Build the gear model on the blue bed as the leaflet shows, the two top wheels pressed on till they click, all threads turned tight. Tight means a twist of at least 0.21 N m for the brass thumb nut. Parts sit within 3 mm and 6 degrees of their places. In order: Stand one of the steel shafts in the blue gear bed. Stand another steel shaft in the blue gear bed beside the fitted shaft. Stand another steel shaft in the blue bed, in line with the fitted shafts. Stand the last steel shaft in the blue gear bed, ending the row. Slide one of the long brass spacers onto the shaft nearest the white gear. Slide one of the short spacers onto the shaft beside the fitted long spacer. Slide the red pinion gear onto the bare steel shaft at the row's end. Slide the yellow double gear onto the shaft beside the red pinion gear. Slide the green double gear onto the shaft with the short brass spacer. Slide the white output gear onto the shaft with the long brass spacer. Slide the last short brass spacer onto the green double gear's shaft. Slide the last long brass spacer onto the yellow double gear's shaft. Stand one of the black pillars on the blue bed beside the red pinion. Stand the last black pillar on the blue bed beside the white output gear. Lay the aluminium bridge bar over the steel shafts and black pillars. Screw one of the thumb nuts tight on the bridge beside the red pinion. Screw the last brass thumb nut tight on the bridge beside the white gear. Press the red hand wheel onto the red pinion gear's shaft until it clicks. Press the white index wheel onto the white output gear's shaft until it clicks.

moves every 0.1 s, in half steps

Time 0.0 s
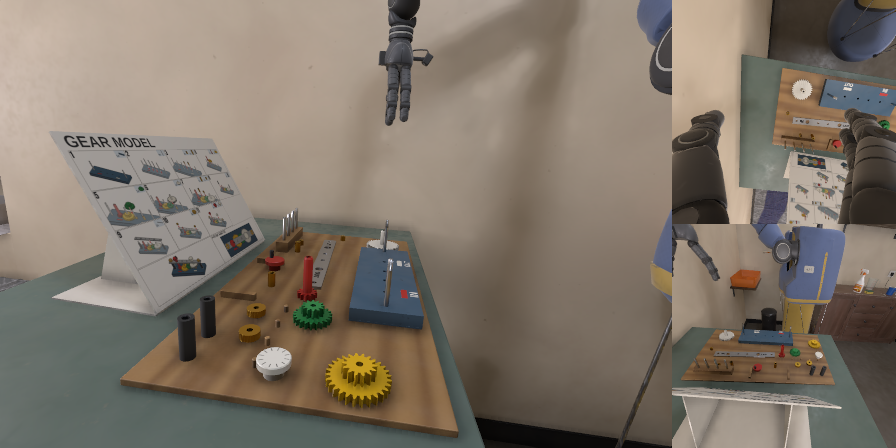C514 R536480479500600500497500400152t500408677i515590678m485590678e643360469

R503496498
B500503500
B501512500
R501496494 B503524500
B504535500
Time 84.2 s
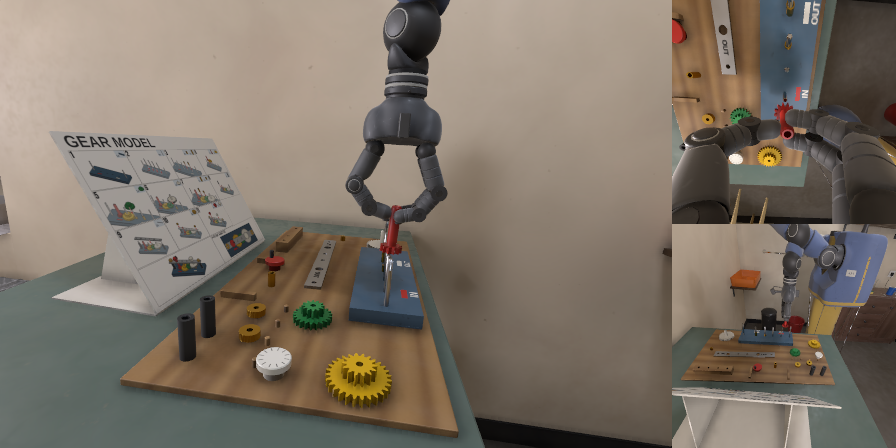C514 R525527376501600500599499489002t500486658i515511660m485510660e612395421

R502500506502500499500
R500500507502500499500
R501500509
R501500509500500497500
R502502506
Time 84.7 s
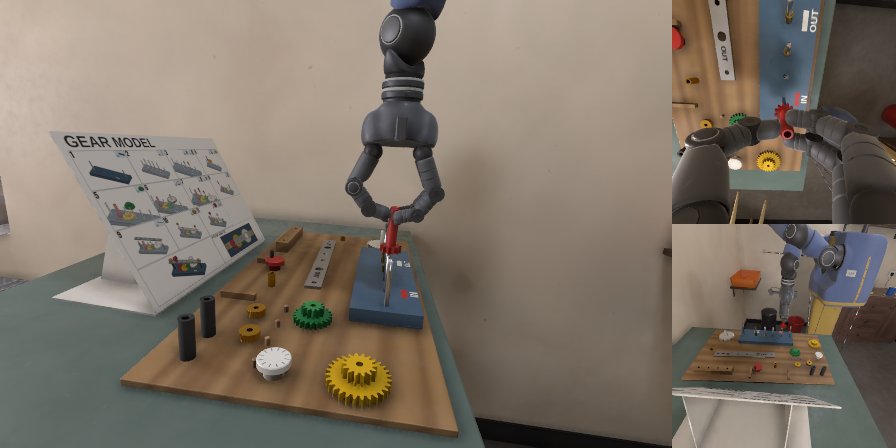C514 R525528379503600500599497489002t500486658i515511660m485510660e611395421

R501504504
R501506502
R502506499
R502508499
R502508499
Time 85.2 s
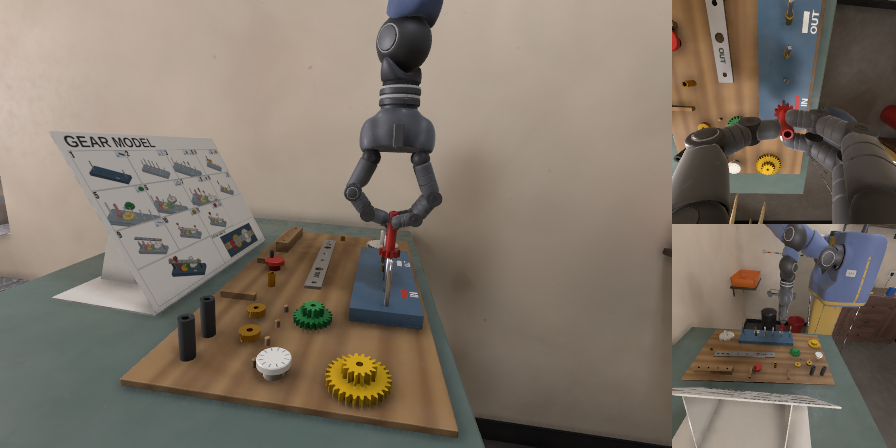C514 R525531379504600500599496489002t500486658i515511660m485510660e610396422

R502506499
hold
R502498496
hold
hold
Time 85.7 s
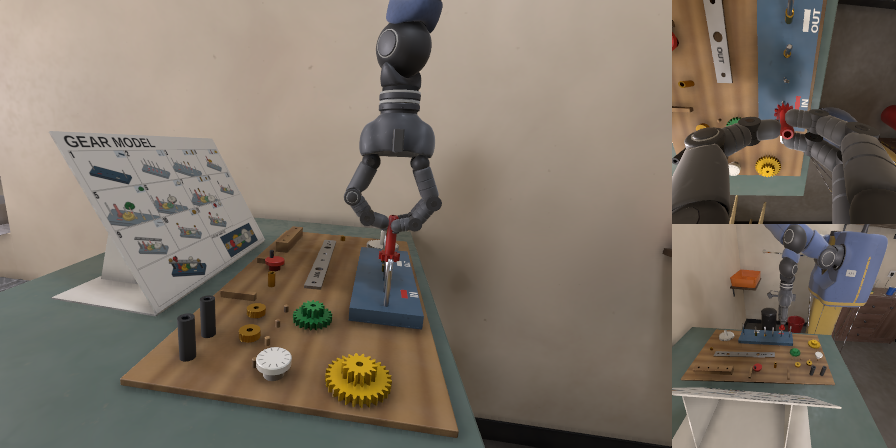C514 R525532379504600500599497489002t500486658i515511660m485510660e609397422

R502510499
R502524499
R502536499
R502540499
R500540497
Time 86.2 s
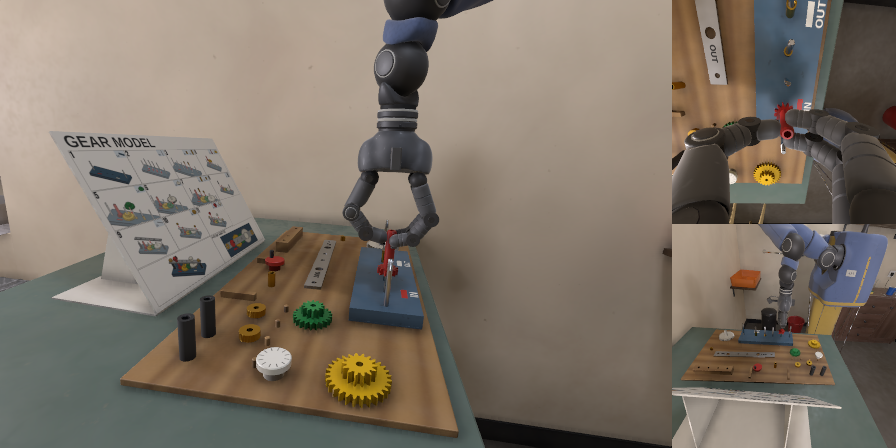C514 R525539380504600500599496488002t500486658i515511660m485510660e606401424

R500534497
R502524496
R503514498m500498499
R503506498t500501500i500499500m500499500
Rt500499500i500501500m500501500
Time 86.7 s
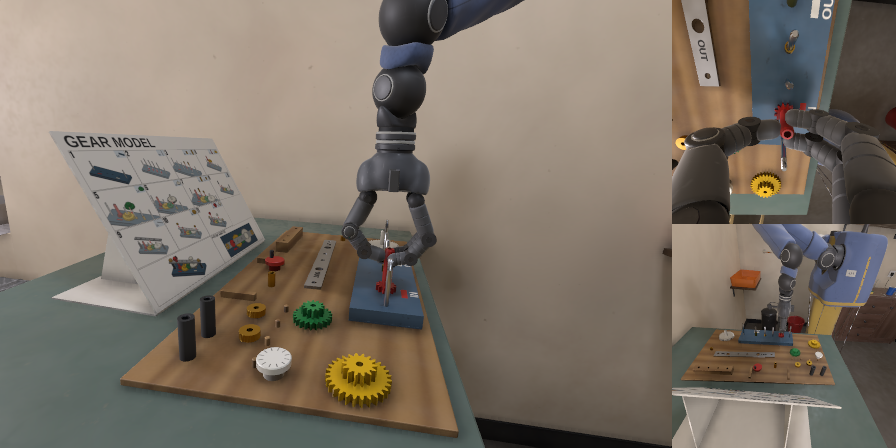C514 R525546379504600500599496488002t500486658i515511660m485510660e604405425

Rt500498500i500502500m500502500
Rt500496500i500504500m500504500
Rt500495500i500505500m500505500
Rt500489500i500514499m500515499
Rt500492500i500511500m500512500
